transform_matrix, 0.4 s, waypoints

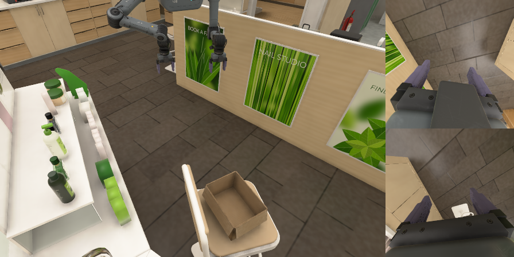R 318 -228 155, 0 0 -100, 0 100 0, 94. L 448 120 161, 0 0 -100, 0 -100 0, 94. Base. Camera 1784 -553 933, -70 25 -67, 34 94 0
right matrix: -1.000 0.000 0.000 0.318 0.000 1.000 0.000 -0.228 0.000 0.000 -1.000 0.155; gripper: 0.094
left matrix: 1.000 0.000 0.000 0.448 0.000 -1.000 0.000 0.120 0.000 0.000 -1.000 0.161; gripper: 0.094
base: 0.000 0.000 0.000

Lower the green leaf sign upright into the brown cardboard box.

right matrix: -0.954 -0.299 -0.026 0.282 -0.298 0.954 -0.027 -0.363 0.033 -0.018 -0.999 0.175
